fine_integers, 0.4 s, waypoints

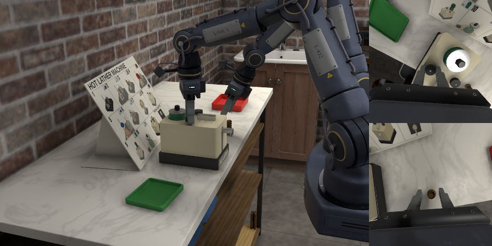R 474 -247 88, 42 -4 -91, -10 -99 0, 42. L 514 34 153, 0 0 -100, 45 -90 0, 26. Base. Camera 132 1123 555, 32 -88 -34, -94 -34 -3
47432,-24719,8780,30432,-1600,6685,4220,51426,3443,15334,30576,7193,21,2587,0,0,0

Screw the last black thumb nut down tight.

47447,-24717,8772,30429,-1600,6679,4220,51551,3556,15368,30416,-8059,0,1995,7,4,-3
